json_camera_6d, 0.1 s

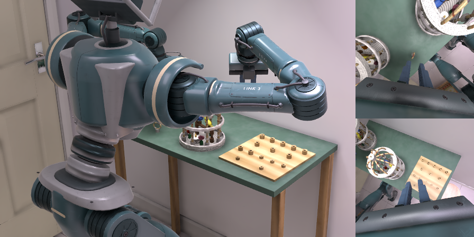R 209 -98 1669, 7 61 79, 100 0 -9, 18. L -67 -76 1933, 4 91 41, -24 41 -88, 21. Base. Camera 864, -4 -91 -41
{"right": {"position": [0.209, -0.098, 1.669], "rotation": [0.050, -0.794, 0.606, 0.996, -0.005, -0.088], "gripper": 0.018}, "left": {"position": [-0.067, -0.076, 1.933], "rotation": [0.970, 0.064, -0.236, -0.241, 0.407, -0.881], "gripper": 0.021}, "base": [0.000, 0.000, 0.000]}

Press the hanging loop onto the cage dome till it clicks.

{"right": {"position": [0.210, -0.098, 1.669], "rotation": [0.051, -0.793, 0.607, 0.996, -0.004, -0.089], "gripper": 0.018}, "left": {"position": [-0.074, -0.039, 1.956], "rotation": [0.930, 0.120, -0.348, -0.366, 0.396, -0.842], "gripper": 0.021}, "base": [0.000, 0.000, 0.000]}
